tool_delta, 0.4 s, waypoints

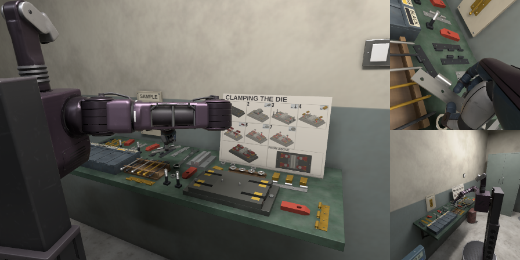R -141 382 978, 1 100 -1, -15 1 99, 9, tips 14 24 91, 15 53 92, 6 38 53, -9 36 47, -18 35 43. Base. Camera 469, -1 29 96, 100 5 0

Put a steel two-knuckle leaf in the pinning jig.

R494494499499501500491t500506497i502493497m500499500r500500500l500500500 B514536543
